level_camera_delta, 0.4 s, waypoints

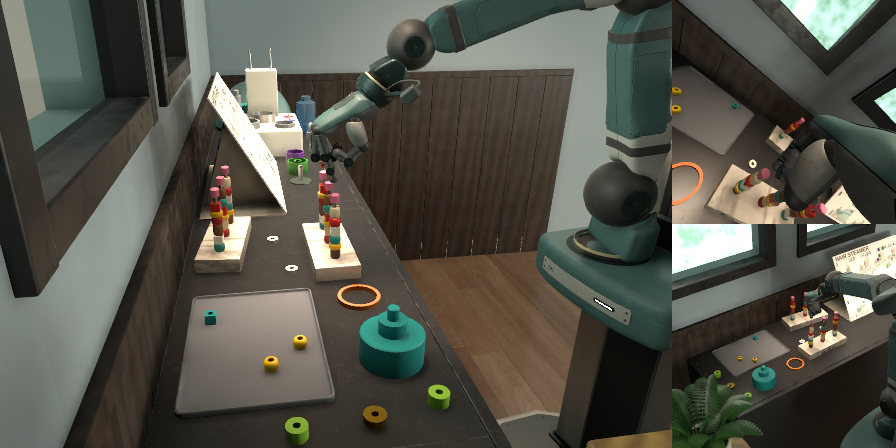R -2 272 855, -2 100 -1, -100 -2 -2, 0, tips 21 44 80, 17 49 125, 6 44 74. Base. Camera 454, 0 39 92, 100 0 0

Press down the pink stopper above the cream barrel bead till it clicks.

R499499500500499499500t500501500i500500500m500500500 B500500500
